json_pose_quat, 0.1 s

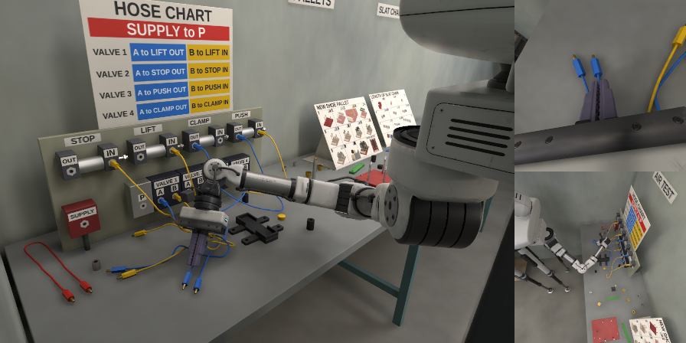R 665 144 29, -37 56 -74, 84 55 -1, 2. Base. Camera 100 467 504, 69 -63 -36, -67 -74 2
{"arm": {"position": [0.665, 0.144, 0.029], "rotation": [0.317, -0.446, -0.820, -0.168], "gripper": 0.002}, "base": [0.000, 0.000, 0.000]}

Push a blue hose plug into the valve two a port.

{"arm": {"position": [0.673, 0.150, 0.028], "rotation": [0.317, -0.446, -0.820, -0.169], "gripper": 0.027}}
